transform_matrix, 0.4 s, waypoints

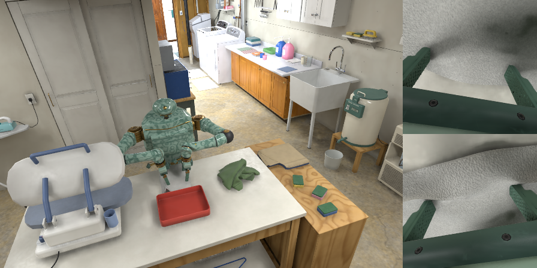R 420 -81 22, 0 17 -99, -100 0 0, 108. L 422 46 20, 0 -17 -99, -100 -1 0, 108. Base. Camera 1820 -99 1162, -84 17 -51, 25 97 -8
right matrix: 0.002 -1.000 0.000 0.420 -0.985 -0.002 0.171 -0.081 -0.171 0.000 -0.985 0.022; gripper: 0.108
left matrix: 0.008 -1.000 0.000 0.422 -0.986 -0.008 -0.166 0.046 0.166 0.002 -0.986 0.020; gripper: 0.108
base: 0.000 0.000 0.000

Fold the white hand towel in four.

right matrix: -0.007 -1.000 -0.008 0.420 -0.985 0.006 0.172 -0.081 -0.172 0.009 -0.985 0.019; gripper: 0.098
left matrix: 0.008 -1.000 -0.001 0.422 -0.986 -0.008 -0.165 0.046 0.165 0.002 -0.986 0.016; gripper: 0.098
